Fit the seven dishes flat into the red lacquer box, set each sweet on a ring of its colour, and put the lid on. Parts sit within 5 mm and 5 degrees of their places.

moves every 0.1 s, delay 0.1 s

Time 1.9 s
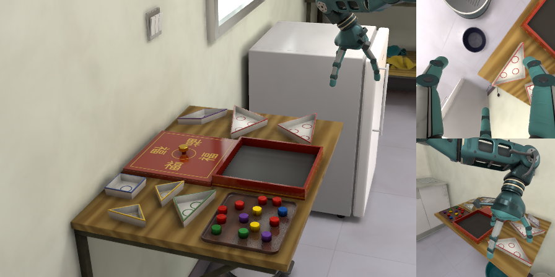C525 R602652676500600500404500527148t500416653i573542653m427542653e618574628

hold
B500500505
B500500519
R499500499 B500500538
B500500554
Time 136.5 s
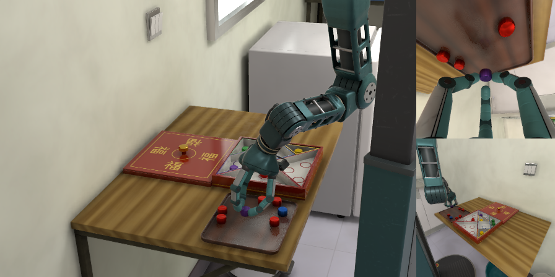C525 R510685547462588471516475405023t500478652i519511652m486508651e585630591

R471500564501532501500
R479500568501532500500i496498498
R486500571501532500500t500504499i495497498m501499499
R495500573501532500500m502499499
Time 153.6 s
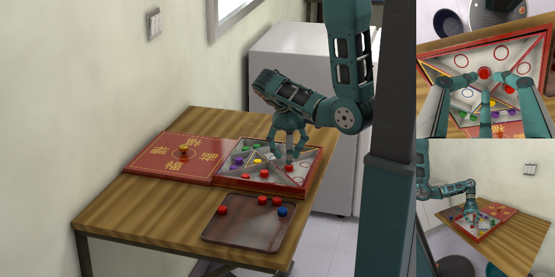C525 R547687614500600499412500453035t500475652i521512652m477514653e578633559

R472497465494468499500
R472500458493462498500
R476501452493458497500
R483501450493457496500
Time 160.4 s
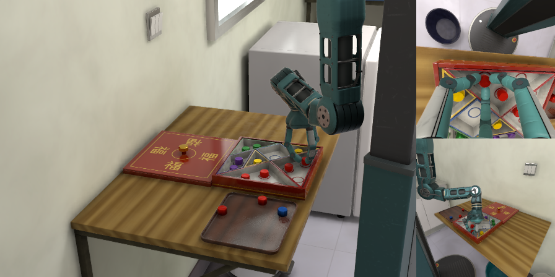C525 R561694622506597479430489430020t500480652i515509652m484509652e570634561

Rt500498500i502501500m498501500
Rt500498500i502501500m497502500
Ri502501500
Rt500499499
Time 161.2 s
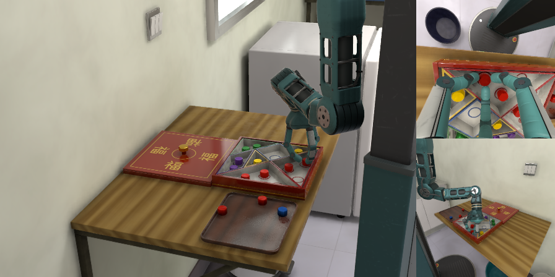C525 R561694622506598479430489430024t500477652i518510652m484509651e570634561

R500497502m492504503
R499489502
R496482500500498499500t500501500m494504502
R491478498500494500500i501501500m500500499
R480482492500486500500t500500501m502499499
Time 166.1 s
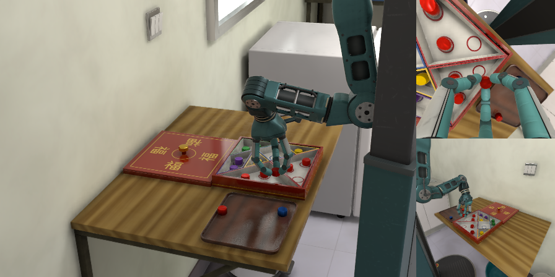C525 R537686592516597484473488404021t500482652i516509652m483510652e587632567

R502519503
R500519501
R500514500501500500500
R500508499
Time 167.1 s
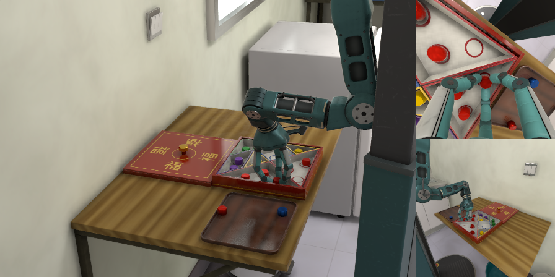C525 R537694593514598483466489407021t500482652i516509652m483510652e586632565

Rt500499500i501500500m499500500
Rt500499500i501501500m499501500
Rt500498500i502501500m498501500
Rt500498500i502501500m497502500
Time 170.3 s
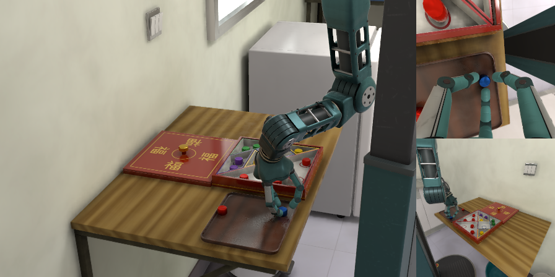C525 R537697561522597500549489414031t500476652i521512653m479512652e583631587

hold
hold
Rt500502500i497498500m502499500
Rt500505500i495497500m504498500
hold
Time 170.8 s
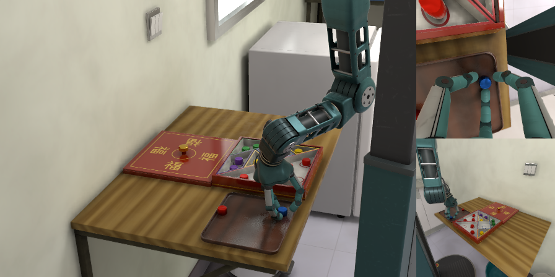C525 R537698561522597501550489414033t500475652i521512653m479512652e583631587

Rt500505500i495497500m504498500
Rt500501500i498499499m501499500
Rt500503498i494497497m505497497
R500499501t500506497i491495495m508495496
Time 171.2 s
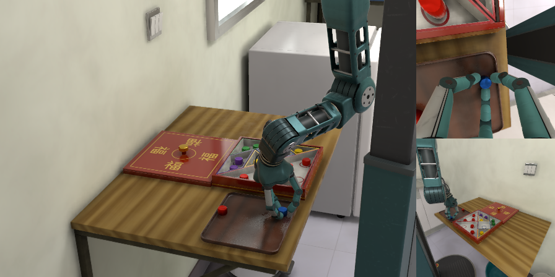C525 R537698561522597501550489414024t500480652i517510653m482510653e583631587

R500490501
R500480501i493496497
R499472503500502500500
R496471509500505501500
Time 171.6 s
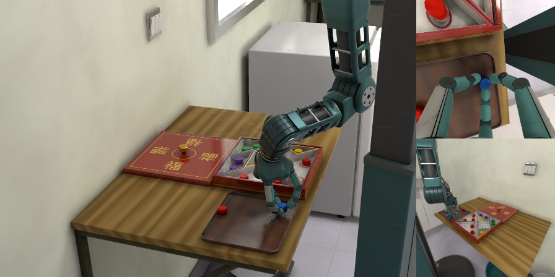C525 R537694561522597500550489414021t500481652i515509652m483510652e584631588

R491480523500512500500
R487492537500519499500
R485498549500523499500
R487500555500524500500
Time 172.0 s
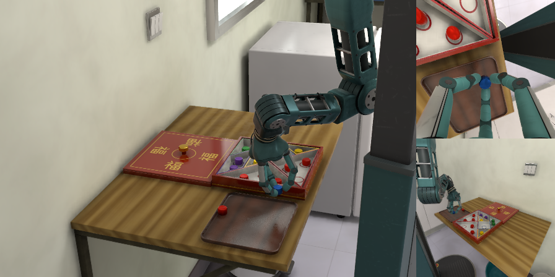C525 R534686569522597496536488407021t500481652i516509652m483510652e588631582

R491500559501524500500
R496501562501524500500
R500501565502525500500
R507500570502526500500
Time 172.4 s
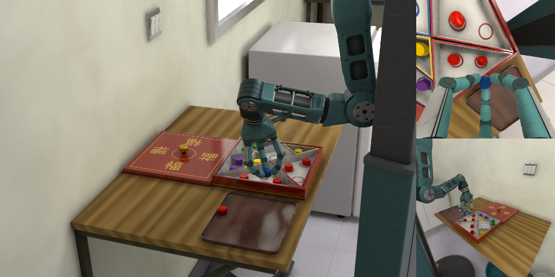C525 R530685592520597488502487401021t500481652i516509652m483510652e583632568

R513500573501526500500
R520500572501526500500
R523502564501524499500
R520507545502517499500
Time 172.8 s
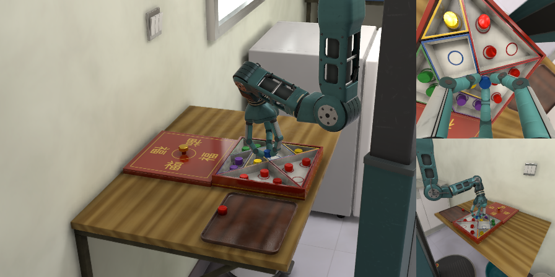C525 R535685621514597481466487407021t500481652i516509652m483510652e568634570

R513513526502510499500
R506519511
R501520503501501500500
R499515500
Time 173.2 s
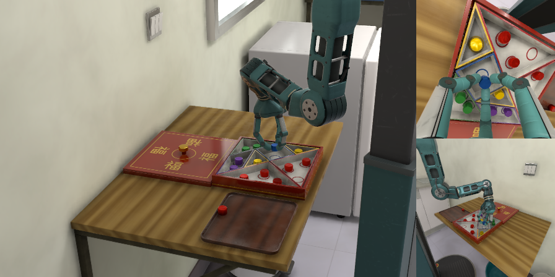C525 R541690634511597480450488414021t500481652i516509652m483510652e563634576

R499508500
hold
R500501500
hold
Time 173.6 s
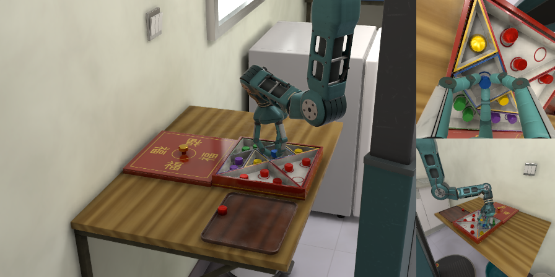C525 R540694634511597481450489414021t500481652i516509652m483510652e563634576

hold
R500502500t500504499i496497498m504497498
R500503500t500501500i499499500m501499500
R500503500t500499500i501500500m499500500
Rt500499500i501501500m498501500
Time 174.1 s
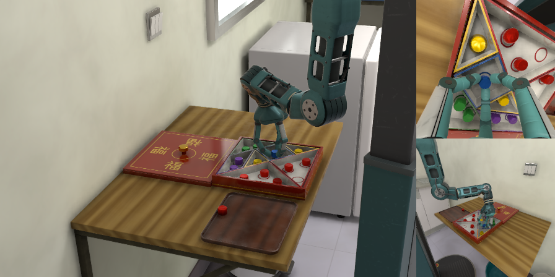C525 R541695634511598481450489414022t500480652i516509652m484509652e563634576

Rt500499500
hold
Rt500500499
Rt500500499m497502501
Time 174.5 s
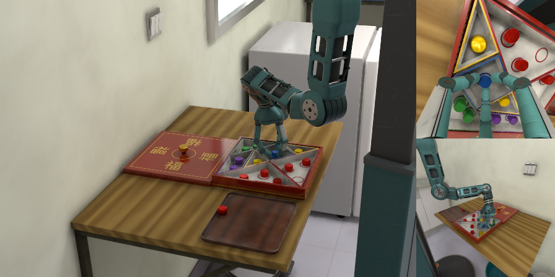C525 R541695634511598481450489414024t500479652i518510652m484509651e563634576

R499499500t500497499i502501499m494503501
R499490500m494504501
R498481499502502500500t500498500m494503501
R496477496504507502500i503502501m497501501
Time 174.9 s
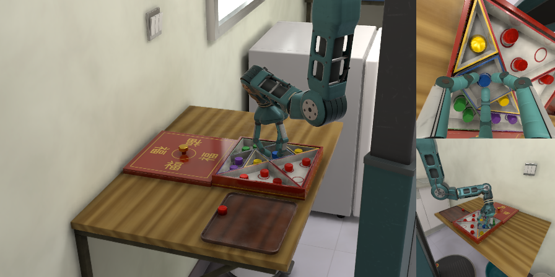C525 R541694634511598481450489414029t500476651i519511652m480511652e563634576

R491481490505514504500t500500501
R483489482507526508500t500499501
R476496475510537512500m501500500
R473498469511543517500
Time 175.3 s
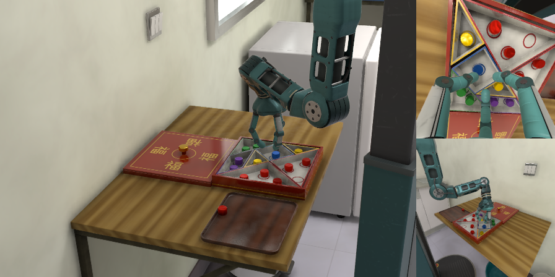C525 R536686630502599487434491425034t500475652i521512652m477513653e564634573

R473497467510545521500
R474495466508544525500
R475494465504543527500
R476494463498543526500
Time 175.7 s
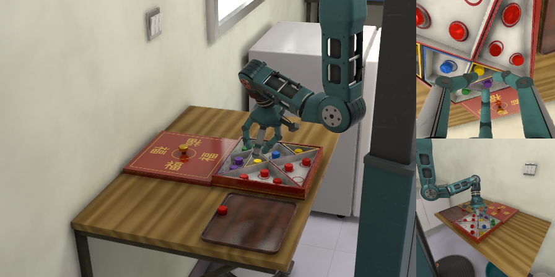C525 R524685618472596510407476474034t500475652i521512652m478513652e574634565

R475495462492543524500
R475497462486543519500
R476500461480544514500
R476502460477544508500
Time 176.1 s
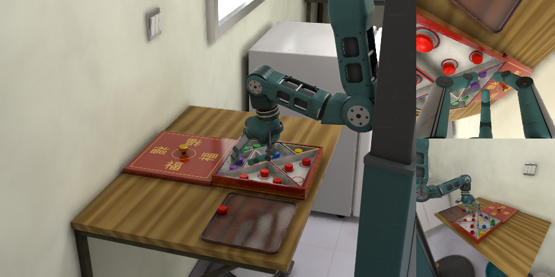C525 R514682603455585527421448532034t500475652i521512652m478513652e584632562

R477504459475544501500
R478506459475543492500
R480507460477543486500
R481506459480544482500
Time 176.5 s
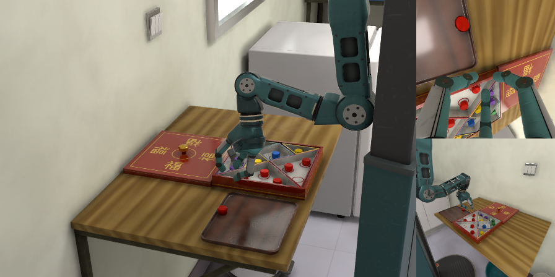C525 R506684587470592524460465585034t500475652i521512652m478513652e579633568

R482506460484544481500
R485508463489541481500
R489511469493534483500
R493516480496523488500
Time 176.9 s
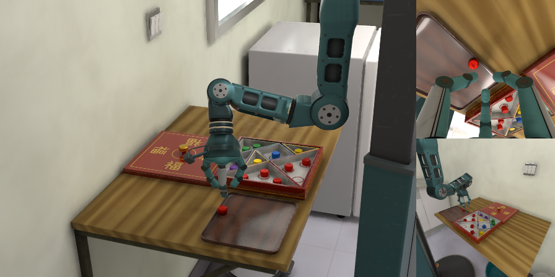C525 R501687570507599510513489599034t500475652i521512652m478513652e564634572

R496517491498512492500
R498511497
R499504499500501499500
hold
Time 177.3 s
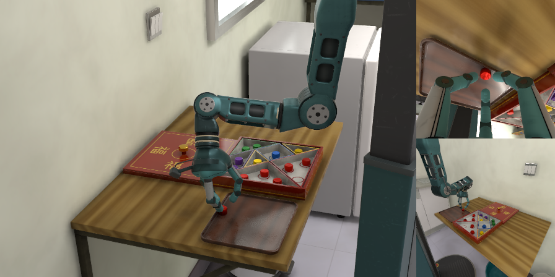C525 R499693564523597504532489594034t500475652i521512652m478513652e558634573

hold
R500504500
R501508498
R507507490
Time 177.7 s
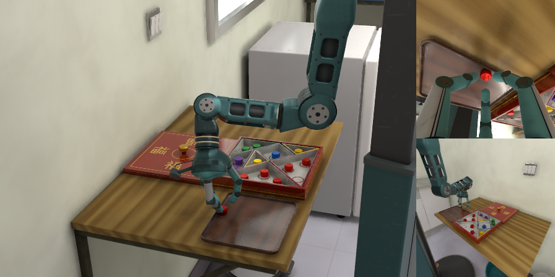C525 R499693564522597504532489594034t500475652i521512652m478513652e558634573

R513503483
R512500486
hold
hold
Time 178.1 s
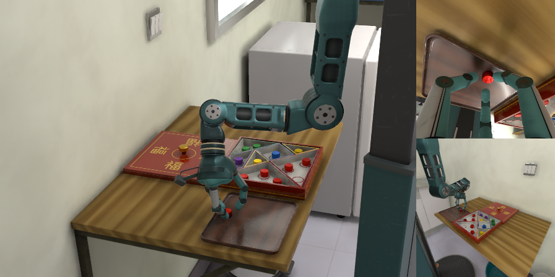C525 R503695559522597504532488594034t500475652i521512652m478513652e562634572

hold
hold
hold
R500504501
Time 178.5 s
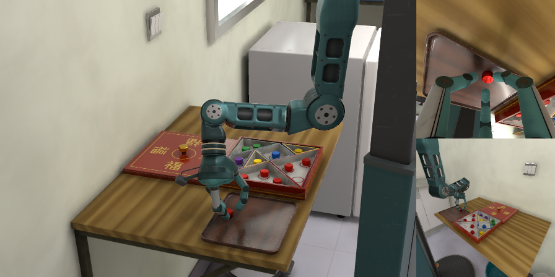C525 R503695559522597504532489594034t500475652i521512652m478513652e562634572

R500508503
hold
hold
R499500500
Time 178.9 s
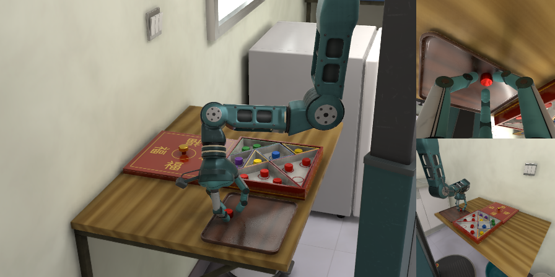C525 R503697560522597504532489594034t500475652i521512652m478513652e562634572

hold
Rt500502500i498499500m502499500
Rt500504500i496497500m504498500
Rt500504500m504498500
Rt500504500i495497500m504497500
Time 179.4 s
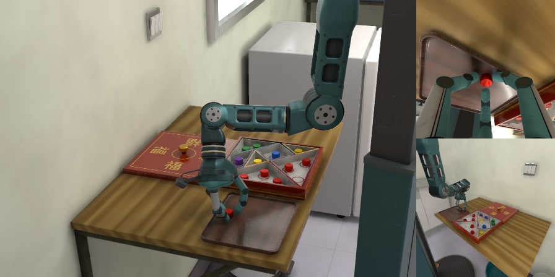C525 R503697560522597504532489594030t500477652i520512653m479512652e562634572

Rt500504500m504498500
Rt500503499i496497498m504498498
Rt500505498i493496496m507496496
hold
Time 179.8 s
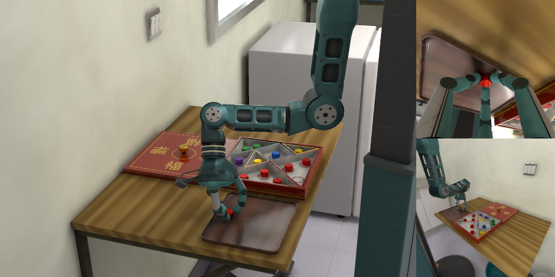C525 R503697560522597504532489594023t500480653i517510653m483510653e562634572

R500499500t500506498i493496497m507496497
R500491500
R500481501
R501473506500503500500
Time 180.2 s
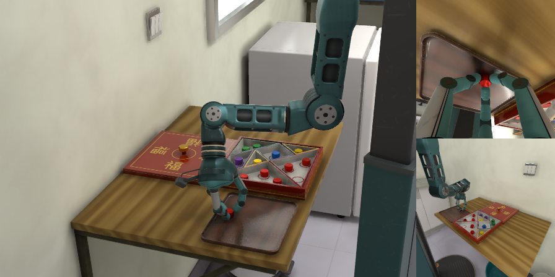C525 R503696560522597504532489594020t500481652i516509652m484509652e562634572

R504472514500507500500
R510480532500517500500t500506497i492495496m507496497
R518491550500527500500
R530499561500536500500
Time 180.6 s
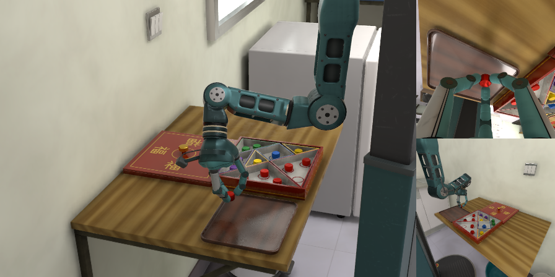C525 R505686566522598501543489590020t500481652i515509652m484509652e565634572

R540501562500541499500
R549501556501543499500
R553500546501543499500
R555500533501541499500
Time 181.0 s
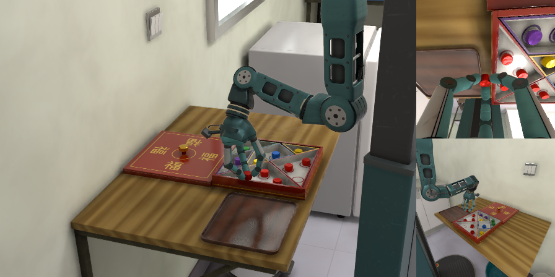C525 R520685591520597488584490554020t500481652i515509652m484509652e574634565

R554501523501540499500
R553501514502539499500
R551501506501538499500
R540505500501530498500
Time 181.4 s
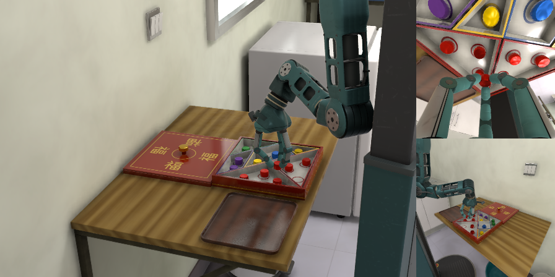C525 R541685601510597479599490499020t500481652i515509652m484509652e572631550

R525511498501520498500
R512517498501510499500
R505521499
R501518500
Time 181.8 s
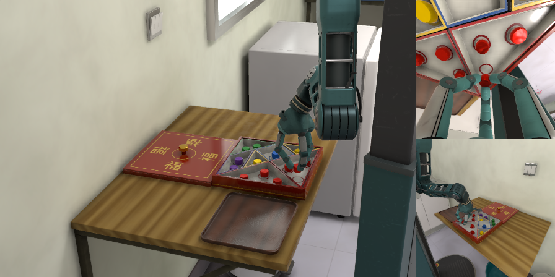C525 R553689601503597478594489468020t500481652i515509652m484509652e563629542

R500511501
R500504501
Rt500507497i493495496
R500500500
